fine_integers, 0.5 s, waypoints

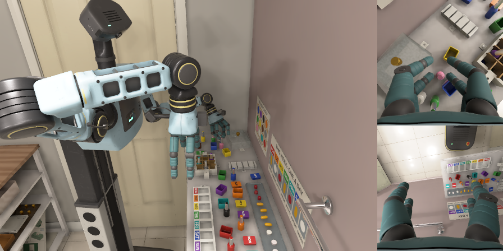R 364 -304 456, 0 0 -100, 0 100 0, 112, tips 19 -66 131, 19 66 131, -19 66 131, -19 -66 131. L 438 443 91, 46 -35 -82, -61 -79 -1, 24, tips 18 20 131, 19 -20 131, -19 -21 131, -19 21 131. Base. Camera 468 -841 831, -15 87 -46, 99 14 -5
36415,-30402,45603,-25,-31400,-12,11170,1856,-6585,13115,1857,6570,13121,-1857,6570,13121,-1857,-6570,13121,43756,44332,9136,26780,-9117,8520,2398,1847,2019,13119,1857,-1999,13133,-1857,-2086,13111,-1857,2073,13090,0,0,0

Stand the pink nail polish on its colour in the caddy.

36438,-30370,45603,-26,-31407,-20,11170,1856,-6583,13117,1857,6567,13123,-1857,6567,13123,-1857,-6567,13123,43735,44373,7320,26782,-9110,8514,497,1847,1066,13119,1857,-914,13132,-1857,-1158,13109,-1857,1228,13089,17,2,1
